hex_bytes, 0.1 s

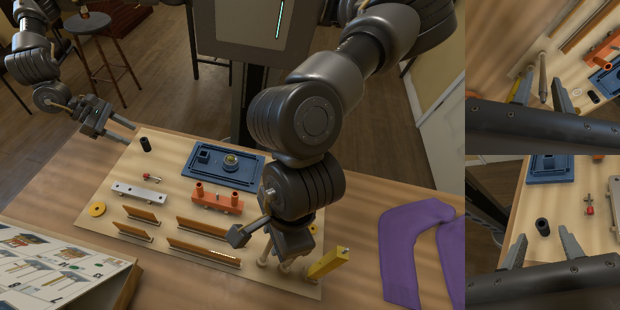R -309 557 500, 74 67 -1, -1 -1 -100, 53. L 88 451 145, 0 100 0, -26 0 97, 32. Base. Camera 1442, 2 80 61, 100 -2 0

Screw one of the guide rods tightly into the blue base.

80080080080080080083E800800800800800800F98800800800
